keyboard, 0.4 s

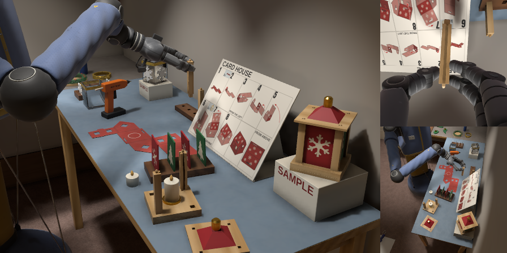R -13 371 1403, 84 48 25, -29 -1 96, 13, tips 0 -17 176, 15 19 178, -15 19 178. Base. Camera 644, 0 39 92, 100 1 0

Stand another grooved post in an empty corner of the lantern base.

> a3 s109 e2 x13
